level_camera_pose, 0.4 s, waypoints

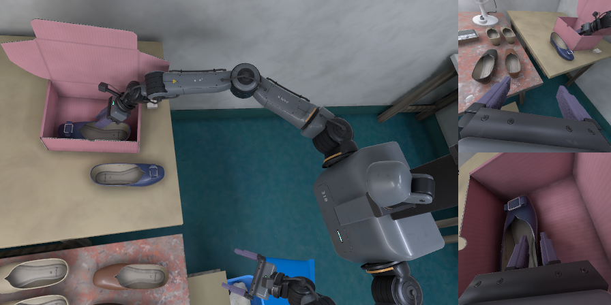R -180 1126 535, -63 74 -23, -6 24 97, 26. L 280 989 30, -78 54 31, 37 0 93, 94. Base. Camera 1173, 24 90 37, 97 -26 0
R455782384437574477494524597026 L570747258422554531537500593094 B500500500

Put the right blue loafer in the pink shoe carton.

R461762383437575481493520598026
